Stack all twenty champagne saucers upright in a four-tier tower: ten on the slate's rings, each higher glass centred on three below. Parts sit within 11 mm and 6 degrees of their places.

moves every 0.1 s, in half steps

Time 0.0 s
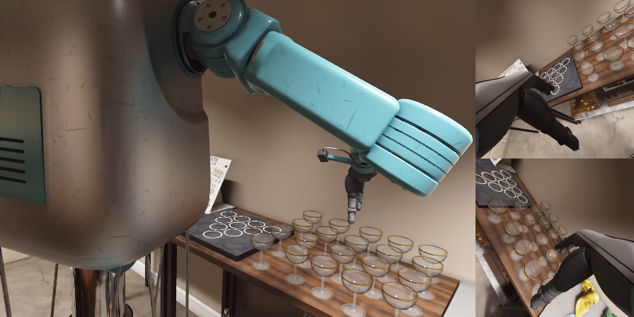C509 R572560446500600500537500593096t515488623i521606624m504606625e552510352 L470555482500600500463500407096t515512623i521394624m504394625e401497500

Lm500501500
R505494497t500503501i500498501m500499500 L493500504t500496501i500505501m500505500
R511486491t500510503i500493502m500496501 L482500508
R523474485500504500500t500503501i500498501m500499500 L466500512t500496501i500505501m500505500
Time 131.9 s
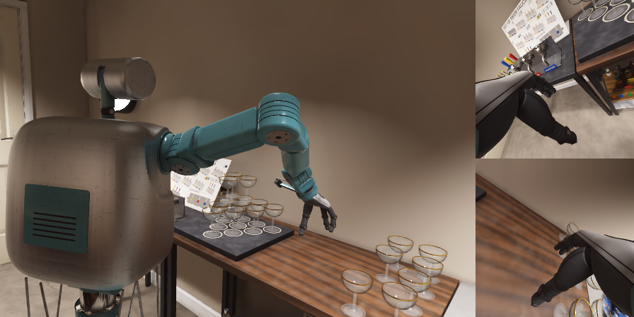C509 R567595502500600500589500546096t515491624i521603625m504603626e522506434 L395615566500600500478500403088t515505624i521402625m504402625e320588548

R547524405498516501500
R546524403498514501500
R546524403499514498500
R545522404499514498500
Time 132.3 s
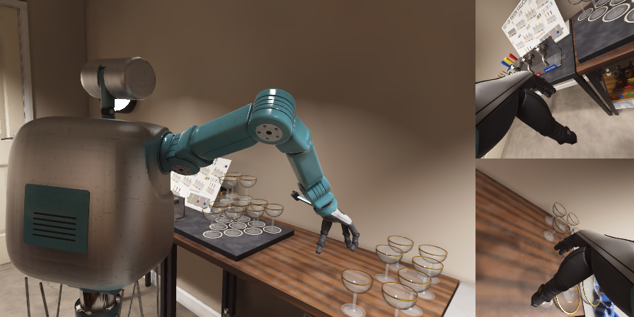C509 R577601481500600500593500536096t515491624i521603625m504603626e518505431 L395615566500600500478500403088t515505624i521402625m504402625e320588548

R541522413500510500500
R536518425500508500500
R527514446
R517510465
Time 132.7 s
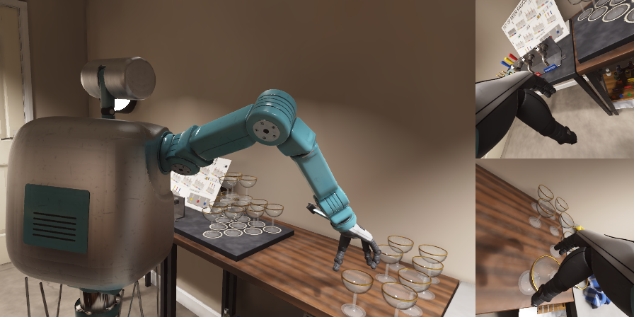C509 R585605465500600501595500530096t515491624i521603625m504603626e519505431 L395615566500600500478500403088t515505624i521402625m504402625e320588548

R509504483
hold
hold
hold
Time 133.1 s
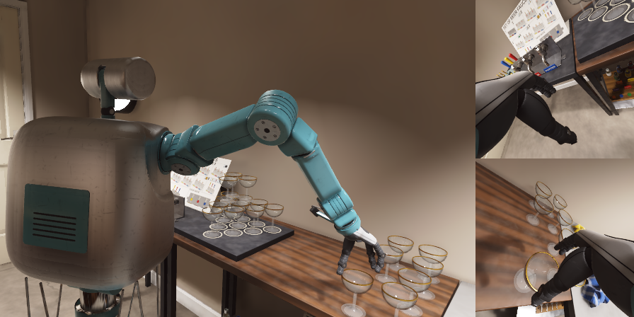C509 R586605463500600500595500530096t515491624i521603625m504603626e519505431 L395615566500600500478500403088t515505624i521402625m504402625e320588548

R498512501t500501500i500498500m500499499
R497522502499502498500t500503500i500496500m500498499
R497528504t500504501i500497501m500499500
R499528503t500511502i500493502m500496501
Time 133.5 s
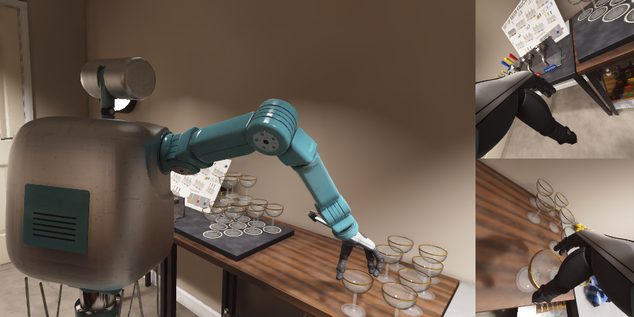C509 R586610463501600500596499530091t515494625i521600626m504601625e519510428 L395615566500600500478500403088t515505624i521402625m504402625e320588548

R500522500t500505500i500495500m500494500
R500510500t500508499i500491499m500489500
R500504500t500498500i500501500m500501500
Rt500508501i500499501m500500501
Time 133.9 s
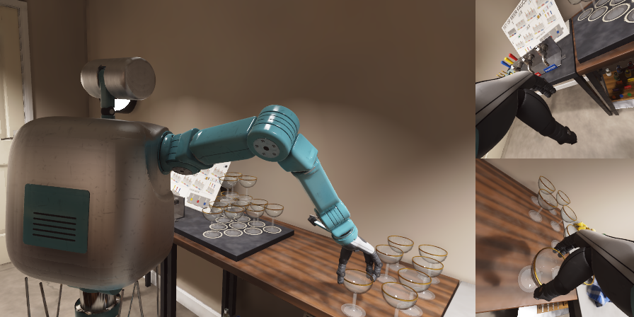C509 R586612463501600500596499530082t515499625i521595626m504596626e519513427 L395615566500600500478500403088t515505624i521402625m504402625e320588548

Rt500519502i500492502m500497500
Rt501525501i500486502m500493500
Ri499485502m500493500
Rt501522499i499483500m500491499
R500498500t501521499
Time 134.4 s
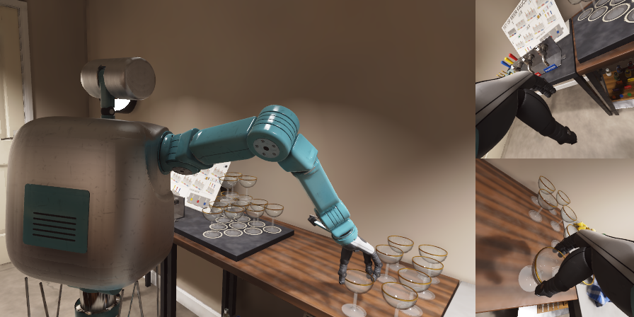C509 R586612463501600500596499530075t515504626i521594627m504594626e519513427 L395615566500600500478500403088t515505624i521402625m504402625e320588548

R496490505
R492480514501500502500t501523499i499486501m501493500
R484472532
R474468551
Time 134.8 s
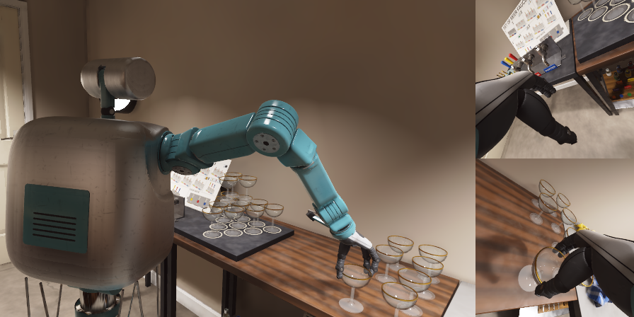C509 R584609465500600500596500529075t515504626i521593626m504594625e519510428 L395615566500600500478500403088t515505624i521402625m504402625e320588548

R464464571
R456460585
R452462594
R451464596
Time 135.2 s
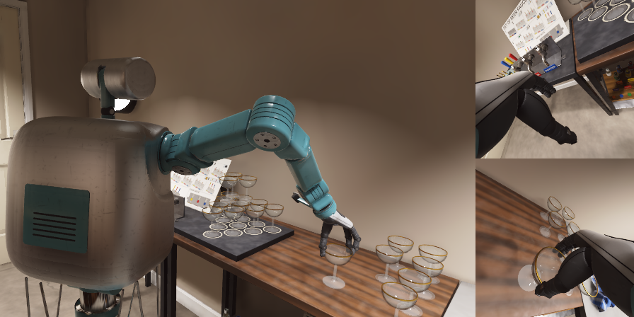C509 R575600484500600500596500529075t516504626i521593626m504594625e518508429 L395615566500600500478500403088t515505624i521402625m504402625e320588548

R451468596e521514518
R451468596
R449468597500498500500
R449468597
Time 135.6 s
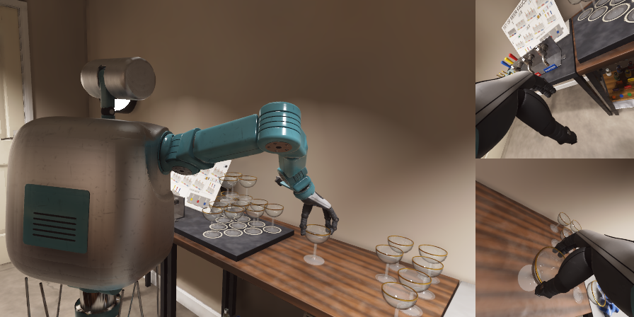C509 R564594504500600500596500530075t516504626i521593626m504594625e524511434 L395615566500600500478500403088t515505624i521402625m504402625e320588548

R451466596
R451466596
R451468596
R452468598
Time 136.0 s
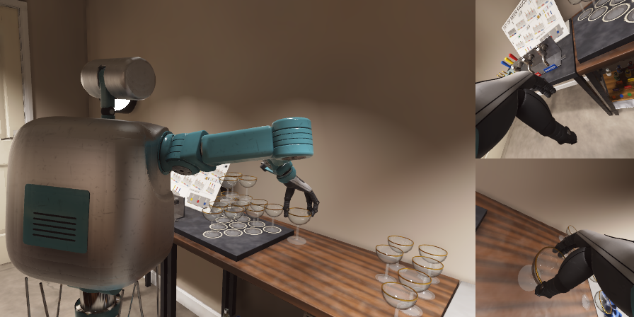C509 R553586525500600500595500530075t516504626i521593626m504594625e533519446 L395615566500600500478500403088t515505624i521402625m504402625e320588548

R452468598
R451468596
R450468595
R449468597
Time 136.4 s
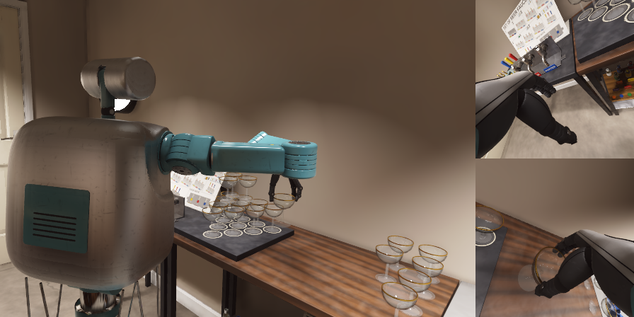C509 R543580546500600500595500530075t516504626i521593626m504594625e541535468 L395615566500600500478500403088t515505624i521402625m504402625e320588548

R449470597e499560629
R446472597
R443474594
R437482593e471504615
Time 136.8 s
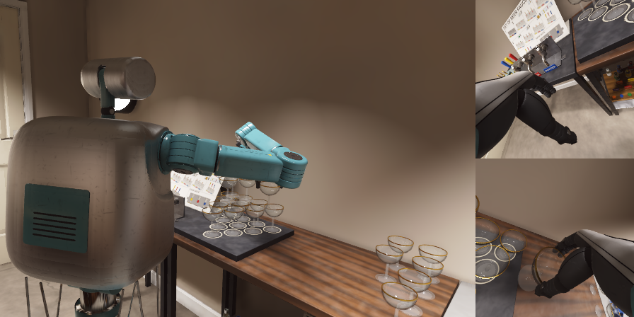C509 R531574566500600500595500530075t516504626i521593626m504594625e538545495 L395615566500600500478500402088t515505624i521402625m504402625e320588548

R434492590e467482604
R432498584e462478592
R434508567e463488576
R441516549e468494557
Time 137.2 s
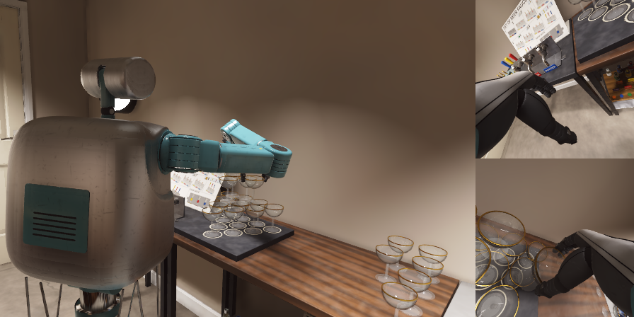C509 R517573583500600499595500530075t516504626i521593626m504594625e530542516 L395615566500600500478500402088t515505624i521402625m504402625e320588548

R456518532e476496539
R471512518e487490521
R485506506e497488506
Re500496500
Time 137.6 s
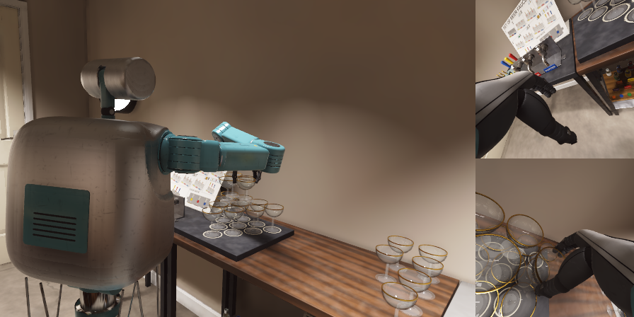C509 R510576588500600500595500530075t516504626i521593626m504594625e527540521 L395615566500600500478500403088t515505624i521402625m504402625e320588548

hold
hold
R495508507499500498500
R490514515496500497500e490494515
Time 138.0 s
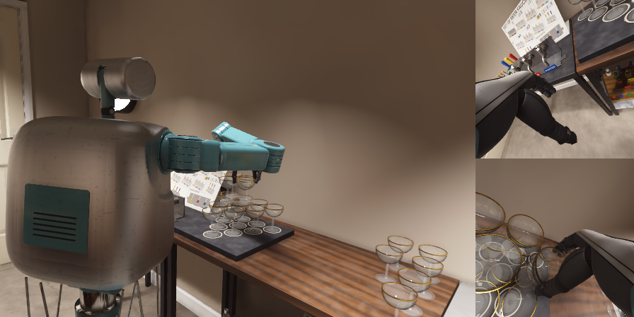C509 R509577588501600500595500530075t516504626i521593626m504594625e526541522 L395615566500600500478500403088t515505624i521402625m504402625e320588548

R492516514e490490515
R496512509t501516500i499489501m500494500e495492507
R499510503t500505500i500496500m500498500e497492504
R498504501t500499500i500501500m500501500e502490499
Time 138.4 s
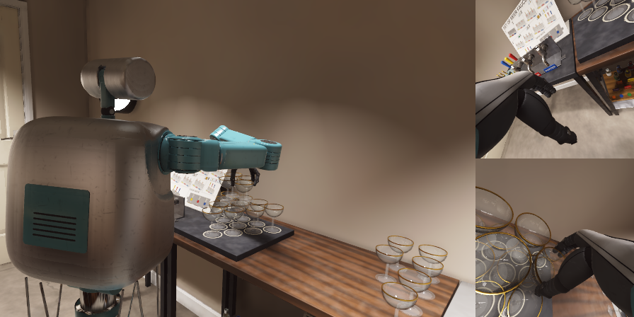C509 R508580591501600498595499530076t516503625i521594626m504594626e525539524 L395615566500600500478500403088t515505624i521402625m504402625e320588548

Ri500502500m500502500e502490499
R500500500t500499500i500502500m500502500
Rt500499501i500502501m500502500
Rt500494500i500504500m500507500
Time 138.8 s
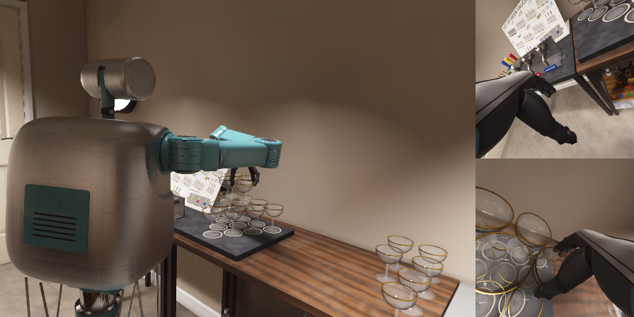C509 R508580591501600498595499530081t516501625i522597626m504596625e525538524 L395615566500600500478500403088t515505624i521402625m504402625e320588548

Rt500491499i500506499
Rt500492498
R501500497i500504499e500492500
R506494490i500501500e507482492
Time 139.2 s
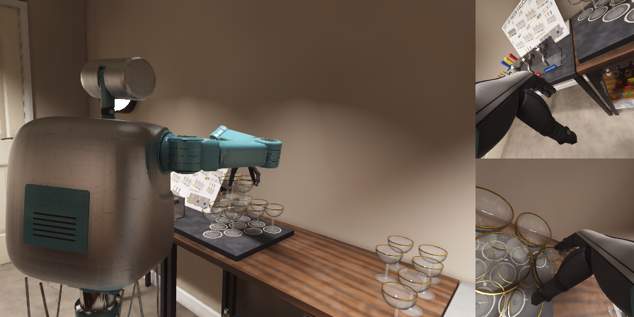C509 R508580590501600498595499530096t516492624i522603625m504603626e525537524 L395615566500600500478500403088t515505624i521402625m504402625e320588548

R511490478e516474480
R523494455500502500500e529472458
R534500435500504500500e539482439
R542506416500506500500e544494423
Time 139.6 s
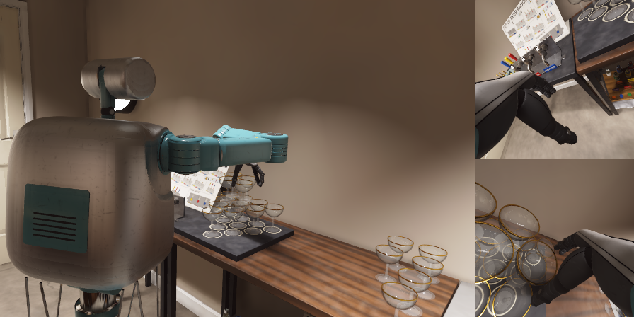C509 R513579582501600499596499529096t515491624i522603625m504603626e531532516 L395615566500600500478500403088t515505624i521402625m504402625e320588548

R547512405498506501500
R551514403498508501500
R551514403500508500500
R551516403500510500500
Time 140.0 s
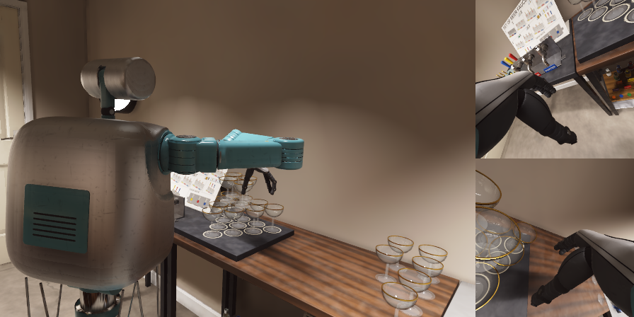C509 R522581564501600499597499525096t515491624i522603625m504603626e539534495 L395615566500600500478500403088t515505624i521402625m504402625e320588548

R550516401500510500500
R548518402498510501500
R549518404498510501500
R554518403500512500500
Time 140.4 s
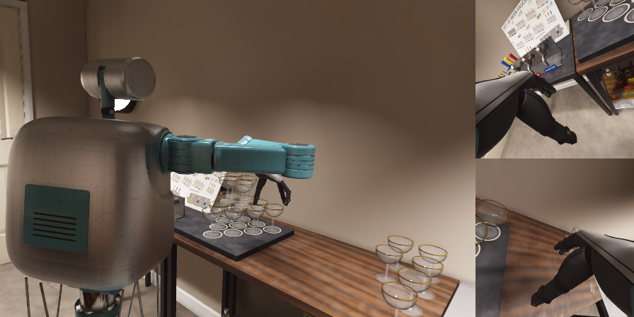C509 R534585540501600499599499517096t515491624i522603625m504603626e541535471 L395615566500600500478500403088t515505624i521402625m504402625e320588548

R556518404500512500500
R559518409500512500500
R563518412500512500500
R569518415500512500500e459498406
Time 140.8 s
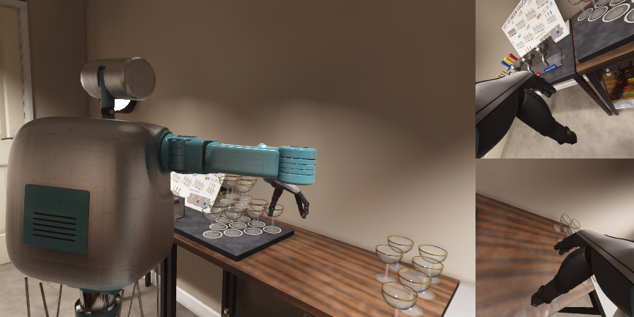C509 R547589521500600500600500508096t515491624i522603625m504603626e535533447 L395615566500600500478500403088t515505624i521402625m504402625e320588548

R574518419500512500500
R580518425500512500500
R583518428500512500500
R586518433500512500500
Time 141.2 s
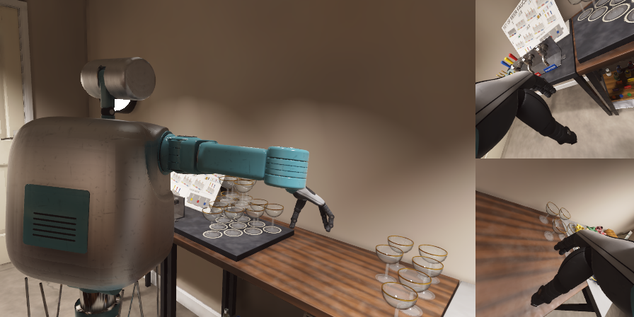C509 R564593505500600500600500499096t515491624i522603625m504603626e528532433 L395615566500600500478500403088t515505624i521402625m504402625e320588548

R591518437502512499500e484502479
R594518443502512499500e492506491
R595518444500512500500e500506500
R594518447499512498500
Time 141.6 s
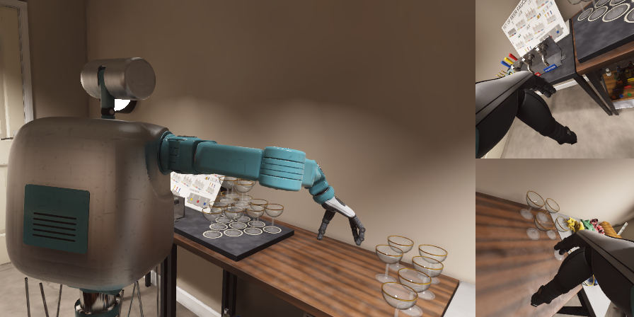C509 R584597492499600500600501490096t515491624i522603625m504603626e526533430 L395615566500600500478500403088t515505624i521402625m504402625e320589548

R595518449501510497500
R594516447499510498500
R594518447499508498500
R595518449499508498500
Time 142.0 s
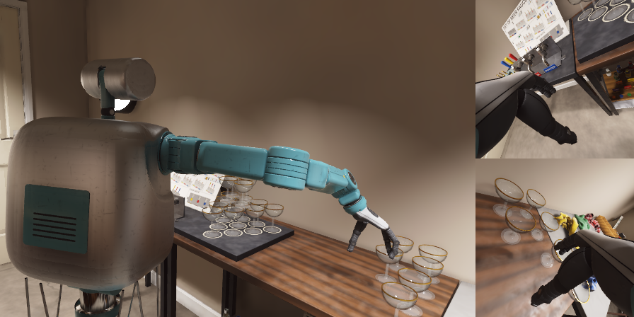C509 R604601480499600500599501483096t515491624i522603625m504603626e529533435 L395615566500600500478500403088t515505624i521402625m504402625e320589548

R595518449502508499500e526518543
R586516454502506499500
R576514460499504498500
R556510473
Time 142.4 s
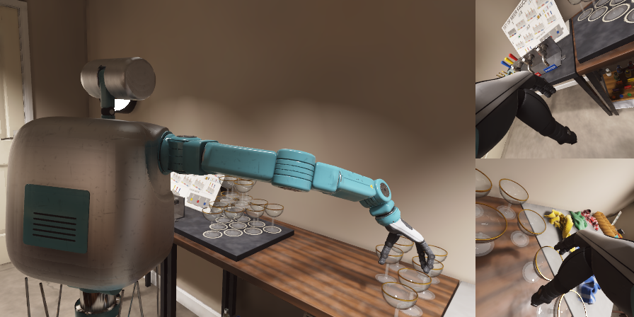C509 R623604469499600500598501479096t515491624i522603625m504603626e535536445 L395615566500600500478500403088t515505624i521402625m504402625e320588548

R537506484
R519502494
hold
hold
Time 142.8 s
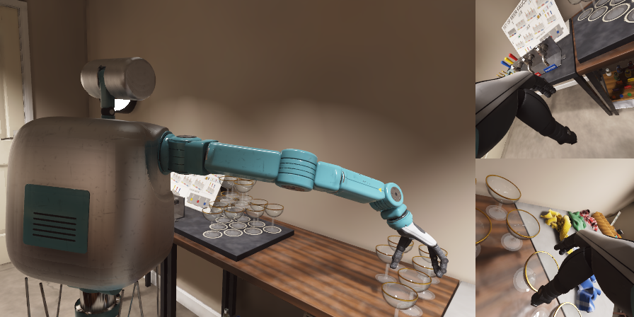C509 R628605467499600500598500479096t515491624i522603625m504603626e537537451 L395615566500600500478500403088t515505624i521402625m504402625e320588548

hold
hold
hold
R499512503502502499500t500501501i499499501m500499500
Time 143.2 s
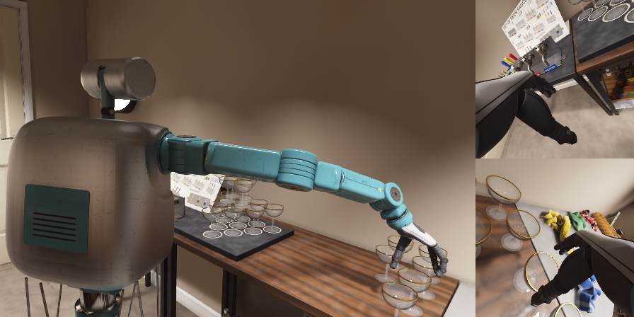C509 R628605467500600500598500478096t515491624i522603625m504603626e537537451 L395615566500600500478500403088t515505624i521402625m504402625e320588548

R498522505t500504501i499497500m500498500
R498528505t500505501i500498501m501500500
R499528503t500512502i500496501m500498500
R500520500t500503500i500501499m500496500
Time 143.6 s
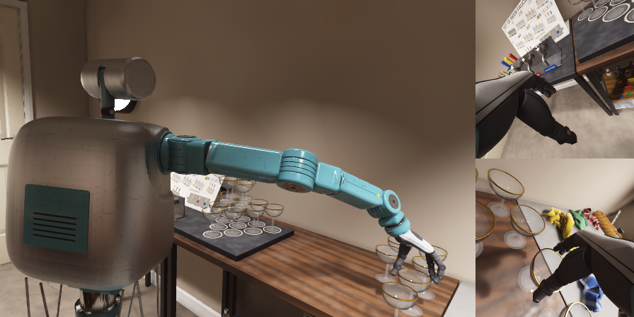C509 R627611468500600500598500478087t515498625i521598627m504601625e538538453 L395615566500600500478500403088t515505624i521402625m504402625e320588548

R500510500t500506499i500495499m500490500
R499504498t500494499i500492499m500488500
Rt500495499i500496500m500501500
Rt500506501i500499501m500501500
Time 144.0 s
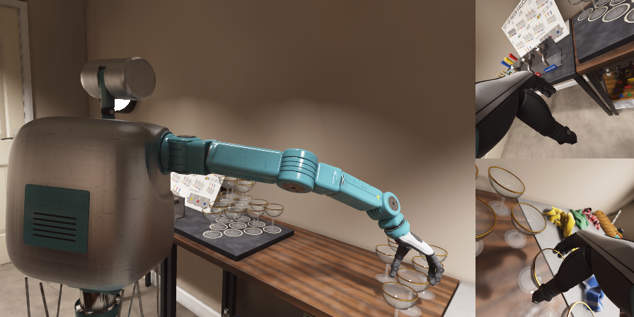C509 R627612468500600500597500478083t515494625i521592626m504592626e538538453 L395615566500600500478500403088t515505624i521402625m504402625e320588548

Rt500522502i500490501m500494499
Rt501530500i500484500m500489499
Rt501524499i499483500
hold
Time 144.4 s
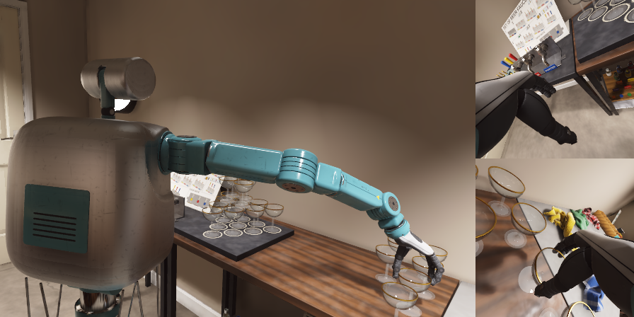C509 R627612468500600500597500478074t516503626i521592626m504593625e538538453 L395615566500600500478500403088t515505624i521402625m504402625e320588548

R497492506m500490500
R492482514
R479474528498496501500
R466468546498492501500
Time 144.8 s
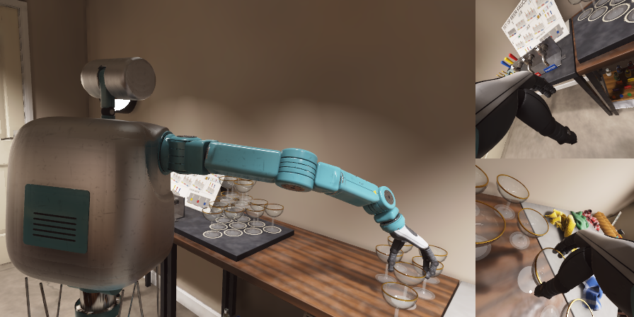C509 R624608473500600500598500480074t516503625i521591626m503592625e537537450 L395615566500600500478500403088t515505624i521402625m504402625e320588548

R455464567500488500500
R446464579500484500500
R442466585500480500500e490498478
R440468589501478502500
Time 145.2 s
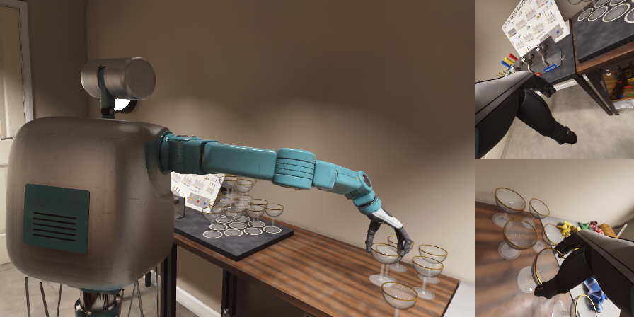C509 R613601489501600500600499492074t516503625i521591626m503592625e534535444 L395615566500600500478500403088t515505624i521402625m504402625e320588548

R438470590501476502500
R438472590501474502500
R438470590501474502500t499522500m501491499
R438470590501472502500
